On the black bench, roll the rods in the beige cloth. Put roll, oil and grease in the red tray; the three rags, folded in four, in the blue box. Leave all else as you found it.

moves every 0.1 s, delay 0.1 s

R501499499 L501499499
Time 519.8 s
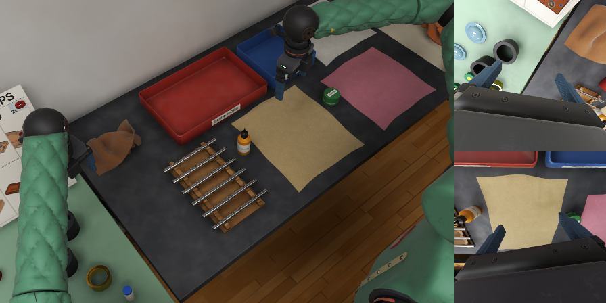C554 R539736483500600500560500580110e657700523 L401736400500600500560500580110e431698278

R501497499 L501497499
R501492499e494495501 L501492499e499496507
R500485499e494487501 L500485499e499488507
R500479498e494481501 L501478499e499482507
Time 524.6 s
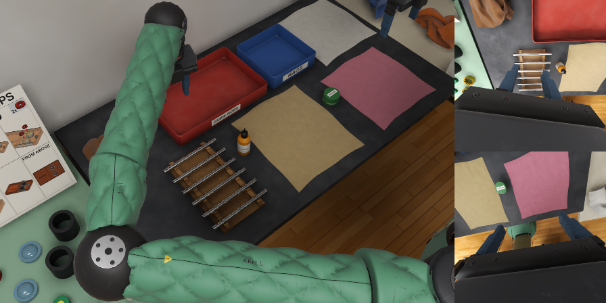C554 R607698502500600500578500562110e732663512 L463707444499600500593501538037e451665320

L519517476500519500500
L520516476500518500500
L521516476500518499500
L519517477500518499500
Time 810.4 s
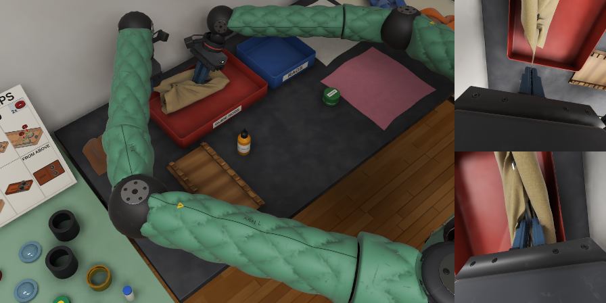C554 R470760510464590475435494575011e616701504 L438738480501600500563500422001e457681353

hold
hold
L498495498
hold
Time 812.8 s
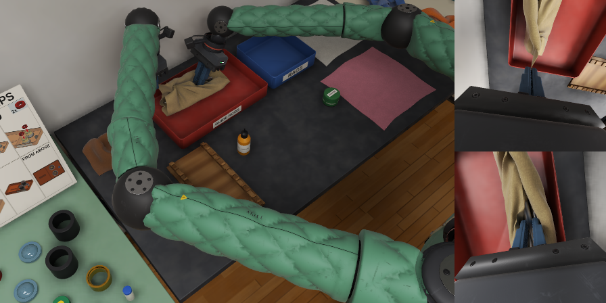C554 R470761510464590476434494575011e616700504 L441738484500600500563500422001e458680357

hold
hold
R502497500501500499500 L502497500
R502496500 L503495501
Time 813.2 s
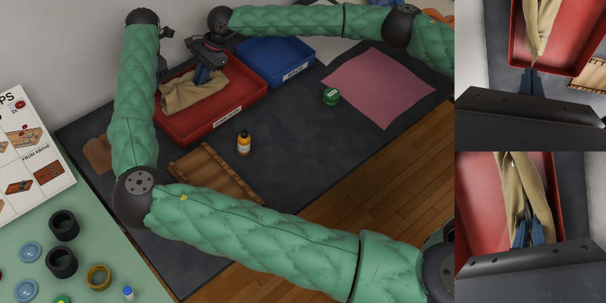C554 R470761510465590476434494575011e616700504 L441738484500600500563500422001e458680357

R502495500502500498500 L503493502
R503494501503500497500 L504493502
R503494501503500497500 L504492502
R503494501502500497500 L504492502
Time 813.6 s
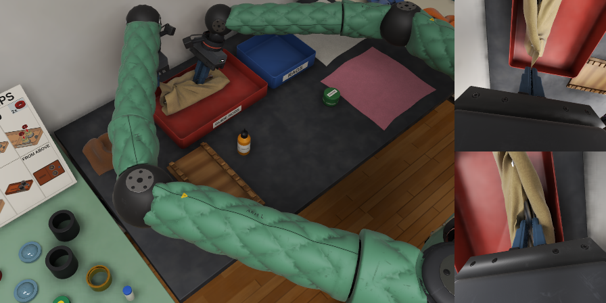C554 R471759511468592479434494575011e615698504 L442737485500600500563500422001e459680358

R503494501502499497500 L504492503
R502495502503498497500 L503492502
R500496503503496499500 L502494501
R497497504503494501500 L502496500
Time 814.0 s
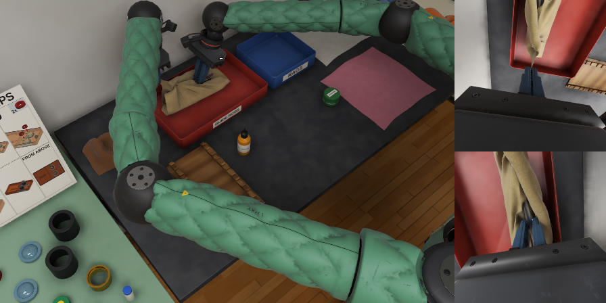C554 R471758511472594481432494573011e613695503 L443735486500600500563500422001e459679359

R496498505503493501500
R496499505502493501500
R497500504501494502500
R499501501499496503500
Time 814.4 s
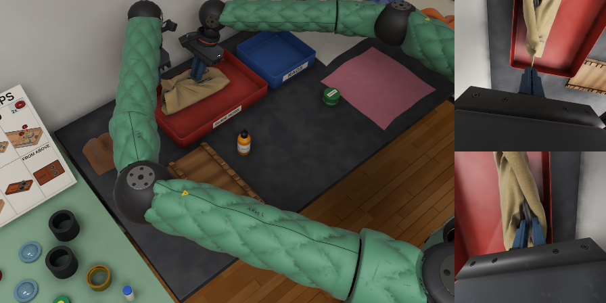C554 R468758514471594481426491566011e610695502 L443735486500600500563500422001e459679359

R500502499498498504500
R500503499498500505500
R501503498498501504500
R502502498497502502500
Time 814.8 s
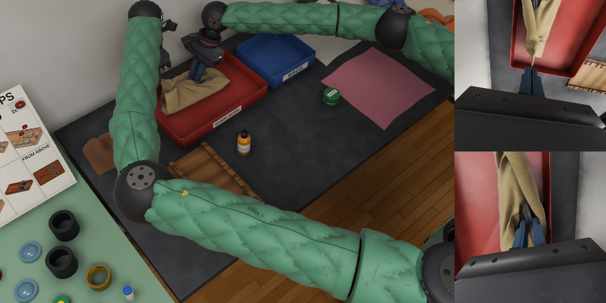C554 R467760514466591477425488565011e611699502 L443734486500600500563500422001e459679359

R503500498498502500500
R503499498
R503498498500501500500
hold
